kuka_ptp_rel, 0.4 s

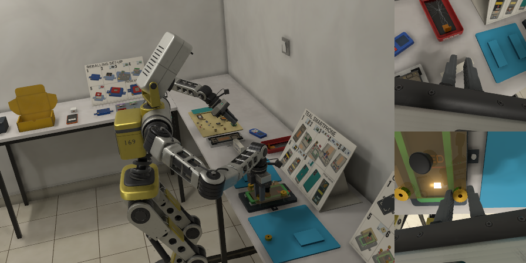R joints 63 55 -72 106 -105 90 29, 425 -253 841, 0 0 -100, 33 -94 0, 25. L joints 17 91 -26 132 -111 39 22, 425 277 948, 63 -33 -70, -47 -88 0, 14. Torso joints 379. Base. Camera 119 -1704 1835, 5 91 -42, 99 -10 -10

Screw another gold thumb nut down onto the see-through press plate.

R: PTP_REL {A1 -2.65, A2 -0.55, A3 2.53, A4 -0.16, A5 -1.59, A6 0.57, A7 49.64}
R: GRIP(18.6)
L: PTP_REL {A1 -0.12, A2 -0.17, A3 -0.12, A4 -0.07, A5 -0.30, A6 -0.05, A7 0.05}
SET_torso({t1 1.3})
